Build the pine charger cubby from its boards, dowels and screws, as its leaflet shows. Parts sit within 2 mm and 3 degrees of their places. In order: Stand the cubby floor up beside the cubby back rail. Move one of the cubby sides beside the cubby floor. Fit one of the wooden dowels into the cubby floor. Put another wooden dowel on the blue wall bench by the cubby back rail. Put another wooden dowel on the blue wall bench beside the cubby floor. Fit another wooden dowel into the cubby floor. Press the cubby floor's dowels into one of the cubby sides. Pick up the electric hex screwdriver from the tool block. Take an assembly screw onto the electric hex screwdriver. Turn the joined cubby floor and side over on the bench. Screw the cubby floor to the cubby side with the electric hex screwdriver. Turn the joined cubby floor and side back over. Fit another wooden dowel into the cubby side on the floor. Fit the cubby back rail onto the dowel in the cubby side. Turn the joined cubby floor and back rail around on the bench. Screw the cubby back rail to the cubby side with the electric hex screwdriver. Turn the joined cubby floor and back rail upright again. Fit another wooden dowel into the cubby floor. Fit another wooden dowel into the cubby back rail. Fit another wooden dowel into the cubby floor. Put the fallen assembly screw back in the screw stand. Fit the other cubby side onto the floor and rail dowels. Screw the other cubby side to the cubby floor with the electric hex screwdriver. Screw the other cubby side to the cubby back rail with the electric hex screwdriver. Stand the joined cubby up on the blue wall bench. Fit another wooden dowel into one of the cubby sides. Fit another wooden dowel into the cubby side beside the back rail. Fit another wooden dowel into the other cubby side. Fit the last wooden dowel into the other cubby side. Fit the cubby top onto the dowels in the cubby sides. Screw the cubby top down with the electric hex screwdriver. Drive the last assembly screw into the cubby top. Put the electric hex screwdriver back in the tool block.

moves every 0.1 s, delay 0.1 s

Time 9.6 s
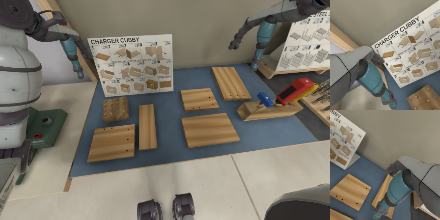C556 R574557351500600500486500599119t521486652i530630654m506630655e660484244 L413571356500600499516499401119t522514652i530370654m506370654e368597267 E491556

hold
R500498500 L500497500
R500492500e503499500 L500491500e501493500
R500484500e504495500 L500483500e501485499
R500476499501500500500e504488500 L500476500501500500500e501478500
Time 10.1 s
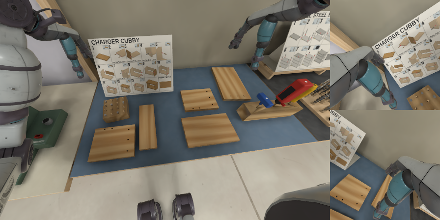C556 R574556351500600500486500599119t521486652i530630654m506630655e660485245 L413570356500600499515499401119t522514652i530370654m506370654e369598268 E491556

R500472499e502484499 L500472499e502476502
R500472500e501481498 L500472499e502475502
R500476500e500480499 L500476500e501476500
R500478500e500480499 L500479501e501478499
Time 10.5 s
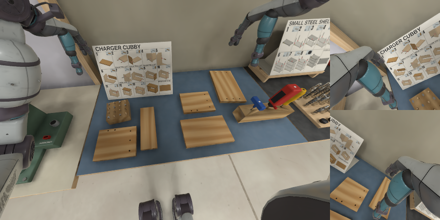C556 R573554353500600501486499599119t521486652i530630654m506630655e661488247 L413568358500600500515500401119t522514652i530370654m506370654e369597271 E491556

R500478500e500480499 L500478500e502478499
R501478500e500479499 L500478500e502478498
R500477500e500478499 L500477500e502477497
R500478500e500476499 L500478500e501477497
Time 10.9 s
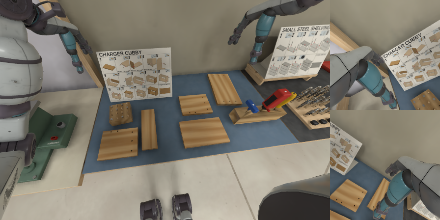C556 R573554356500600501486499599119t521486652i530630654m506630655e660489249 L412568361500600500515500401119t522514652i530370654m506370654e369597273 E491556

R500480500e499476499 L500479500e501478496
R500481500e499477499 L500481500e502479495
R500483500e499477500 L500484500e502480493
R500489501e499477502 L500491500e502483490
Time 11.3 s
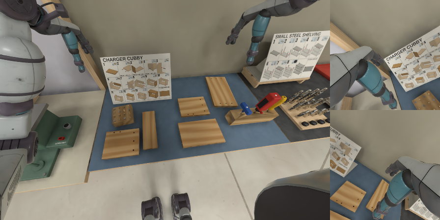C556 R572556359500600501486499599119t521486652i530630654m506630655e659489252 L412570364500600500515500401119t522514652i530370654m506370654e369598275 E491556

R500498501499500500500e499487503 L500499500499500500500e502492492
hold
hold
hold
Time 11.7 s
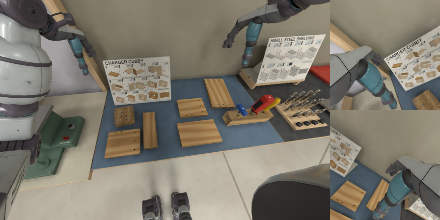C556 R572561362500600500486500599119t521486652i530630654m506630655e659489255 L411575366500600498515498401119t522514652i530370654m506370654e369599274 E491556

hold
R500499499 L500499499
Rt500497499i500505498m500502499
Rt499487494i500515492m500510495
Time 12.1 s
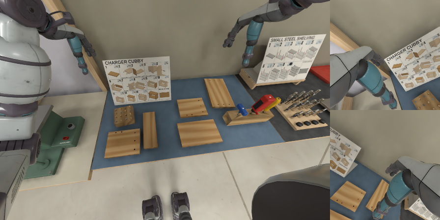C556 R572560361500600500486500599119t521486652i530630654m506630654e659489255 L411574366500600499515499401119t522514652i530370654m506370654e369599275 E491556

Rt499478488i500524485m500520487
Rt501474482i500524482m500521484
Rt499481485i500518483m500520483
Rt500490489i500510488
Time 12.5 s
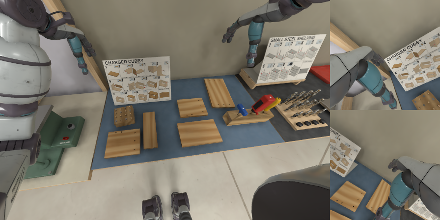C556 R572560361500600500486500599119t521462638i530653639m506650641e659489255 L411574366500600499515499401119t522514652i530370654m506370654e369599274 E491556

Rm500507493
R500500500
E499500
E483504
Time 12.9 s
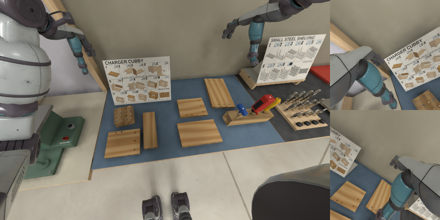C556 R572560361500600500486500599119t521456630i530660630m506660631e659489255 L411574366500600499515499401119t522514652i530370654m506370654e369599274 E491556

E454510
E422518
E401523
E400523
